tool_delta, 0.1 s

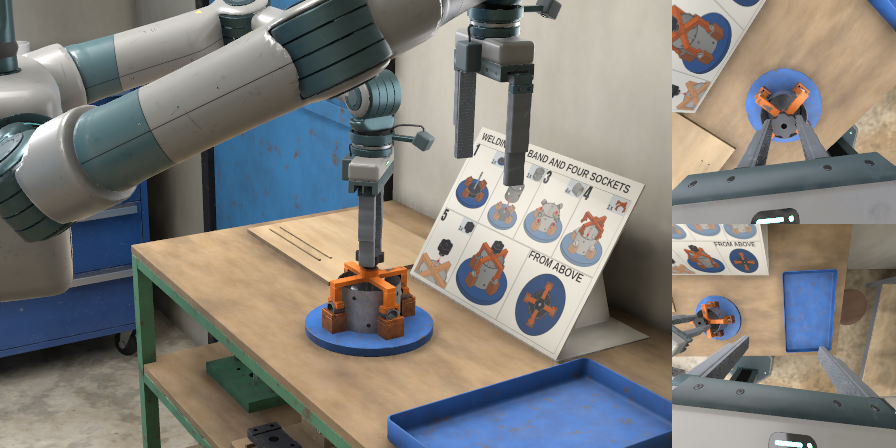R 198 389 1408, 0 100 0, 35 0 -94, 128. L 56 617 1685, 0 100 0, -23 0 -97, 44. Camera 751, 0 32 95, 100 0 0

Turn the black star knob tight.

R500500500 L500500500500500570490
